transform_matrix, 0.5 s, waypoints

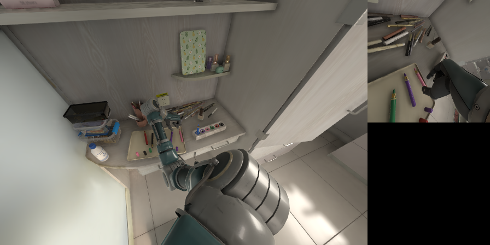R 436 -419 82, -22 7 -97, -30 -96 0, 12, tips 15 28 125, 15 66 126, 6 43 74, -10 40 66, -21 39 60. Base. Head -53 47. Camera 101 -67 656, 41 -54 -74, -80 -60 0
matrix: 0.930 -0.296 -0.218 0.436 -0.288 -0.955 0.068 -0.419 -0.229 -0.001 -0.974 0.082; gripper: 0.012; thumb: 0.015 0.028 0.125; index: 0.015 0.066 0.126; middle: 0.006 0.043 0.074; ring: -0.010 0.040 0.066; little: -0.021 0.039 0.060
base: 0.000 0.000 0.000
head: -0.924 0.825

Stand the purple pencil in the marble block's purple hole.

matrix: 0.659 -0.740 -0.135 0.457 -0.724 -0.672 0.154 -0.413 -0.205 -0.003 -0.979 0.061; thumb: 0.015 0.027 0.125; ring: -0.010 0.040 0.065; little: -0.021 0.039 0.059
